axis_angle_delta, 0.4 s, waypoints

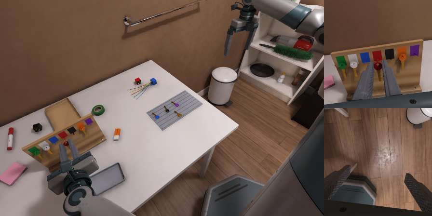R 689 -209 163, 0 0 -100, 0 -100 0, 128. L 461 698 142, 94 25 -22, 26 -97 0, 19. Base. Camera 46 458 655, 64 -20 -74, -37 -93 -6

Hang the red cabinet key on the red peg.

right position: 0.0 0.0 0.0; rotation: 0.97 -0.22 0.07 0.1
left position: 1.3 0.3 -0.3; rotation: -0.11 0.11 -0.99 0.5; gripper: 1.2
base: 0.0 0.0 0.0
